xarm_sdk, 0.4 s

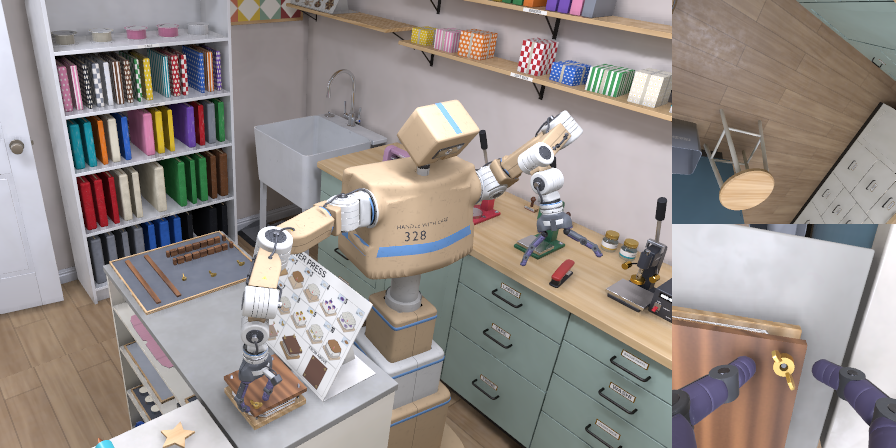R 306 -666 940, 0 0 -100, 27 -96 0, 41, tips 0 -29 146, 0 28 146. L 419 205 1193, 42 7 -91, 68 63 36, 126, tips 0 101 127, 0 -100 130. Base. Camera 1305 -1050 2031, -76 44 -48, 48 88 5
right.set_servo_cartesian([305.8, -666.4, 940.5, -179.9, 0.1, 15.9])
right.set_gripper_position(274)
right.move_thumb(0.0, -28.9, 145.7)
right.move_index(0.0, 28.4, 146.3)
left.set_servo_cartesian([419.4, 204.7, 1192.7, 158.1, 12.2, 127.9])
left.set_gripper_position(850)
left.move_thumb(0.0, 101.1, 127.0)
left.move_index(0.0, -99.9, 130.2)
base.move(0.0, 0.0, 0.0)

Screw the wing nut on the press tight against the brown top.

right.set_servo_cartesian([305.9, -666.2, 942.5, -179.9, -0.5, 71.1])
right.set_gripper_position(273)
right.move_thumb(0.0, -29.1, 145.9)
right.move_index(0.0, 29.0, 146.4)
left.set_servo_cartesian([419.4, 204.7, 1192.8, 158.1, 12.3, 127.9])
left.move_thumb(0.0, 100.6, 126.4)
left.move_index(0.0, -101.9, 128.8)
base.move(0.1, 0.0, 0.0)
